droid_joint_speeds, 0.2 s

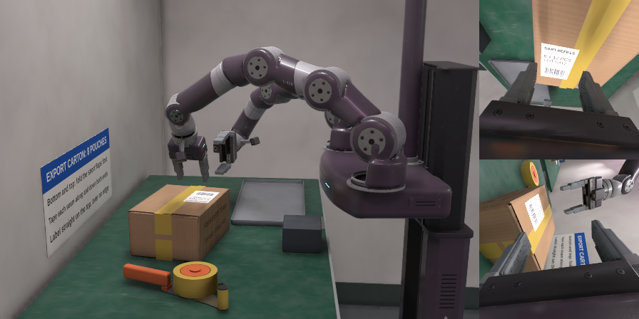R joints 52 65 25 50 -123 -108 123, 431 -376 220, 27 96 -10, 3 10 99, 94. L joints -28 50 12 61 -150 -55 85, 500 -149 220, -11 -41 -91, 96 -27 0, 65. Torso joints 732. Base. Camera 382 1504 658, -1 -97 -23, -100 1 0

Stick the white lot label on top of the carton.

[0.00, 0.00, 0.00, 0.00, 0.00, 0.00, 0.00, 0.00, 0.40, -0.25, 0.06, 0.21, 0.00, -0.14, -0.37, 0.20, 0.000, 0.000, 0.000, 0.00]
